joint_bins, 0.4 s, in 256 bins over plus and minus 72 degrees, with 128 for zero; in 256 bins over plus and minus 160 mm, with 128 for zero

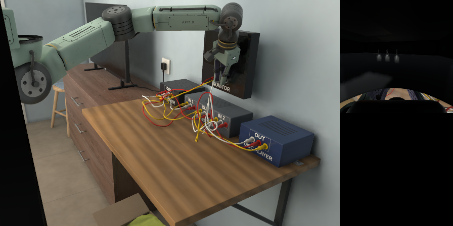R joints -23 110 94 72 -87 -97 -42, 872 -70 186, 25 32 -91, -4 -94 -34, 10. Torso joints 619. Base. Camera 148 -783 458, 53 76 -38, 83 -56 2

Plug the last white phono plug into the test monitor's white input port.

127 128 127 131 128 128 126 0 128 128 128 128
